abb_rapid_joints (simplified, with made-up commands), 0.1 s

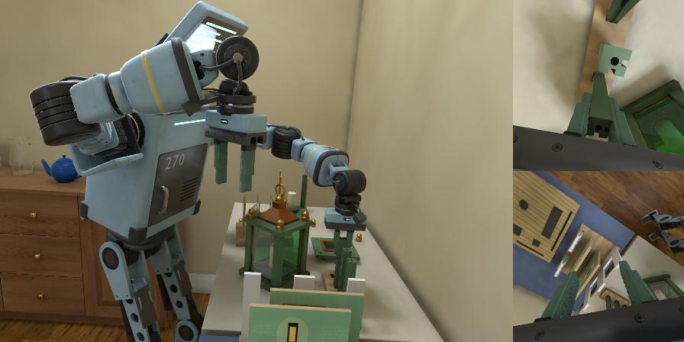R joints 126 57 -92 84 101 -109 140, 476 -399 445, 1 0 -100, -93 36 -1, 56. L joints 95 1 -101 40 -85 77 -29, 603 66 147, 0 0 -100, -93 -38 0, 22. Torso joints 501. Base. Camera 774 -974 622, -39 89 -24, 91 41 5
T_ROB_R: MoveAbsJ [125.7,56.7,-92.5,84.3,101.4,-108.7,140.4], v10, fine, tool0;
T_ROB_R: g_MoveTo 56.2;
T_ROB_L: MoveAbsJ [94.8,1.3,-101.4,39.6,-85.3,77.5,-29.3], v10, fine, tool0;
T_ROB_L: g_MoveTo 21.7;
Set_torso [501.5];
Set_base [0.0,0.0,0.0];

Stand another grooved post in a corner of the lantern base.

T_ROB_R: MoveAbsJ [125.7,56.7,-92.5,84.4,101.4,-108.7,140.4], v10, fine, tool0;
T_ROB_L: MoveAbsJ [97.7,3.2,-100.6,43.4,-84.6,79.8,-27.6], v200, fine, tool0;
T_ROB_L: g_MoveTo 0.7;
